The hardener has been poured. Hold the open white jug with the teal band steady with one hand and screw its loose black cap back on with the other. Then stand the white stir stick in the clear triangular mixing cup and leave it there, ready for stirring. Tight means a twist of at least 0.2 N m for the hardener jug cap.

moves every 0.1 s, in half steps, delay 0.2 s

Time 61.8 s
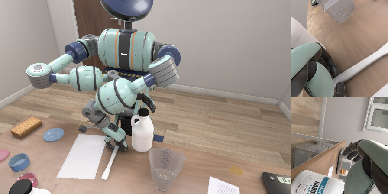C532 R499617405520550416597500524096t515477617i521616618m504617620r487617615e387582426 L478648374501600500402501519006t517468607i518439608m506456574r490460566e520556390

Lt501498498i501503498m500500497r500500497
hold
L498492503m500500497r500500497
L501482503i500503500m500500497r500500497
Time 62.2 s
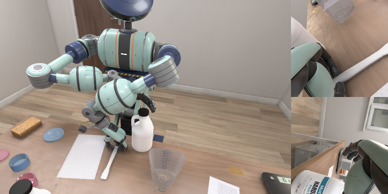C532 R499618405520550416597500524096t515477617i521616618m504617620r487617615e387582426 L477648374500600500402500519005t517468606i518440606m506456573r490460565e520556390

L502472501t500497499i500504499m500500497
L502462504503502499500t500496499i501505499m500500497r500500497
L502444504506506494500i501505498m500500497
L504426500512512488500t500495498i501505498m500500497r500499497
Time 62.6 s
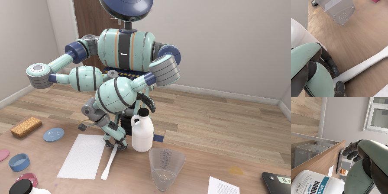C532 R499618405520550416597500524096t515477617i521616618m504617620r487617615e387582426 L477644374500600500402500519004t518467606i518440607m506456569r490460561e521553390

L508410498517518484500m500500497
L515400495520522482500m500500497r500499498
L523396493521522480500
L532402489521524480500m500499498r500499499e502460513
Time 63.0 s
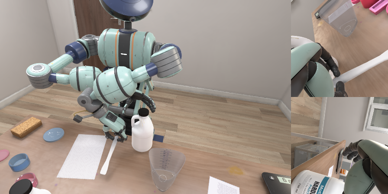C532 R499618405520550416597500524096t515477617i521616618m504617620r487617615e387582426 L479630374508599508404505527004t518467606i519441608m506456565r490459558e522546392

L543410484523524481500e506460513
L551418477521524480500e503454518
L560428473522524478500e509462517
L566434472522524478500e513472513
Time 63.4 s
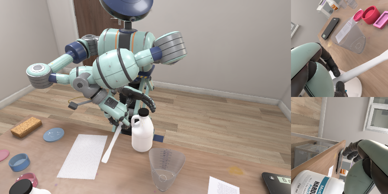C532 R499617405521550416597500524096t515477617i521616618m504617620r487617615e387582426 L487607371526594524412513547004t518467606i519441608m506455563r490458556e526531396

L574442470521524480500e517478510
L579450466521524480500e518482509
L583458464522524478500e520490505
L584462462522524478500
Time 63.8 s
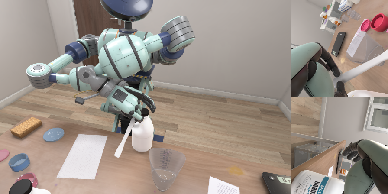C532 R499618405520550416597500524096t515477617i521616618m504617620r487617615e387582426 L500594365542585532422515561004t518467606i519441608m506455563r490458556e531525400

L583468464521524480500
L581474467521524480500
L575478468520526479500
L569484471522526478500
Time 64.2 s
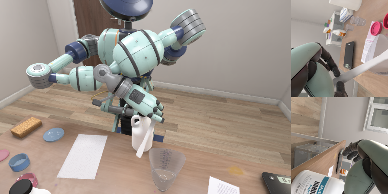C532 R499617405521550416597500524096t515477617i521616618m504617620r487617615e387582426 L518586357559571537436514576004t518467606i519441608m506455563r490458556e539521402

L559488475522524478500
L549492481521524480500
L537494485521524480500
L527496490520522479500
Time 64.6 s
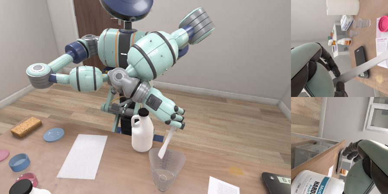C532 R499618405520550416597500524096t515477617i521616618m504617620r487617615e387582426 L534582350575555536452508587004t518467606i519441608m506455563r490458556e545520403

L514496497513514487500
L504498500
hold
hold
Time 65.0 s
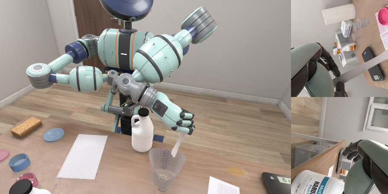C532 R499618405520550416597500524096t515477617i521616618m504617620r487617615e387582426 L540580347586539531466500594004t518467606i519441608m506455563r490458556e547519404

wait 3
L501500505
hold
L500498504
hold
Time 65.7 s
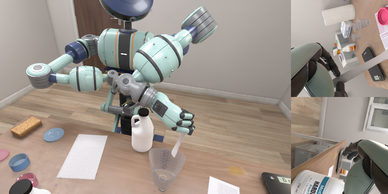C532 R499618405520550416597500524096t515477617i521616618m504617620r487617615e387582426 L540581347586540531466500594004t518467606i519441608m506455563r490458556e547519404

hold
L501510503
L502524501501500503500
L503538499
L504548498501500503500
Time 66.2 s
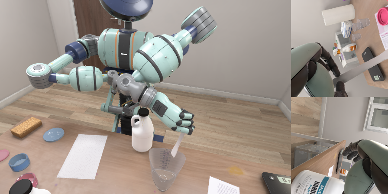C532 R499617405520550416597500524096t515477617i521616618m504617620r487617615e387582426 L540581347586540531466500594004t518467606i519441608m506455563r490458556e547519403

L504558498
L504564500
L504564505
L504562505
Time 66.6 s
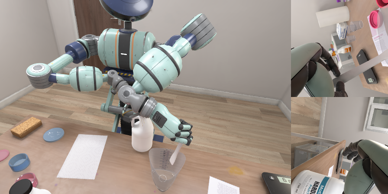C532 R499618405520550416597500524096t515477617i521616618m504617620r487617615e387582426 L540591346586541531466499594004t518467606i519441608m506455563r490458556e546525400

L504552505
L504540505
L504528505
L502522504
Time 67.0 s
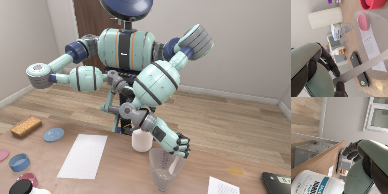C532 R499618405520550416597500524096t515477617i521616618m504617620r487617615e387582426 L541605346586541531466499594004t518467606i519441608m506455563r490458556e545532396

L502518504
L502518504
Li501506497r500499499
L502502504
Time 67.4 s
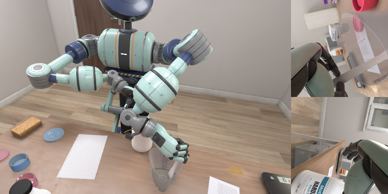C532 R499618405520550416597500524096t515477617i521616618m504617620r487617615e387582426 L542610347586541531467499594004t518467606i519441608m506455563r490458556e544535395

hold
hold
Lt500497499i501504498
L501498503t500499499i500502499
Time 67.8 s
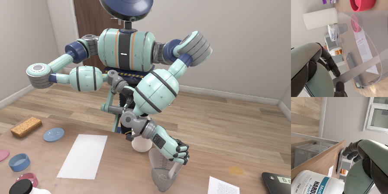C532 R499617405520550416597500524096t515477617i521616618m504617620r487617615e387582426 L542612347586541531467499594004t518467606i518441608m506455563r490457555e544536394

L501496503t500501500i500499500
L501494503
Lt500502500i500499500
L500494504i500498500
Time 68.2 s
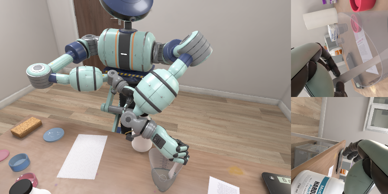C532 R499618405520550416597500524096t515477617i521616618m504617620r487617615e387582426 L542612347586541531467499594005t518468606i518440608m506455563r490457555e544536395

L493486500t500504500i499495500m500501505r500502504
L483476497t500507501i499492500m500502507r500501505
L475464494t499510502i498490500m500502508r500501505
L469454493t499510500i499490499m500500506r500501506
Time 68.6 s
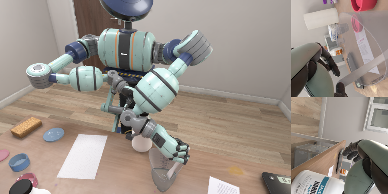C532 R499618405520550416597500524096t515477617i521616618m504617620r487617615e387582426 L541610346586541531467499594008t518470606i518438608m506456564r490457556e544535395

L464436490t499507499i499492499m500499504
L461422491m500499503r500501504
L461414491
L462412489
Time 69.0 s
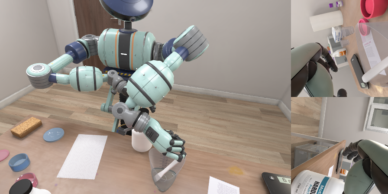C532 R499618405520550416597500524096t515477617i521616618m504617620r487617615e387582426 L535601344586541531466499594025t517481607i517426607m506457572r490459564e540531396

L464410490
L467416492
L480448498
L495482501
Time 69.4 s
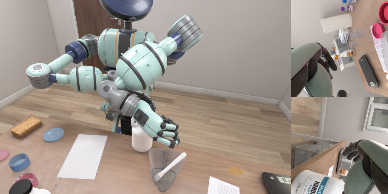C532 R499618405520550416597500524096t515477617i521616618m504617620r487617615e387582426 L526582341586541531466499594028t516483606i516424607m506456574r490460566e535524400

hold
L503500502
hold
hold
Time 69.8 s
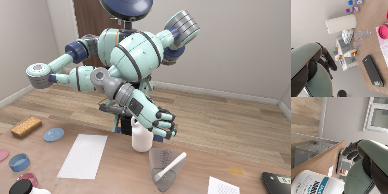C532 R499618405520550416597500524096t515477617i521616618m504617620r487617615e387582426 L524576340586541532466499594028t516483606i516424607m506456574r490460566e533522401

L500498504500502500500
hold
hold
hold
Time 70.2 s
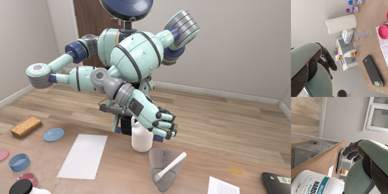C532 R499618405520550416597500524096t515477617i521616618m504617620r487617615e387582426 L523576340586541531467499594028t516483606i516424607m506456574r490460566e533522401

hold
hold
hold
hold
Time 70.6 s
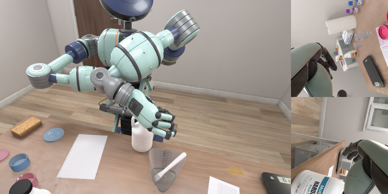C532 R499618405520550416597500524096t515477617i521616618m504617620r487617615e387582426 L523576340586541531467499594028t516483606i516424607m506456574r490460566e533522401

hold
hold
hold
hold
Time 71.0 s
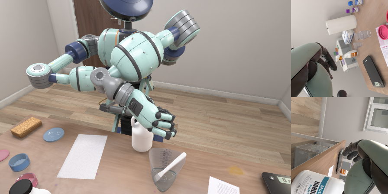C532 R499618405520550416597500524096t515477617i521616618m504617620r487617615e387582426 L523576340586541531467499594028t516483606i516424607m506456574r490460566e533522401

hold
hold
hold
hold
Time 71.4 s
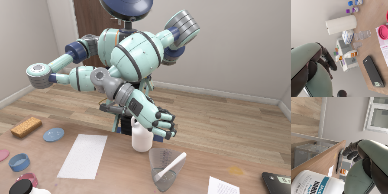C532 R499618405520550416597500524096t515477617i521616618m504617620r487617615e387582426 L523576340586541531467499594028t516483606i516424607m506456574r490460566e533522401

done
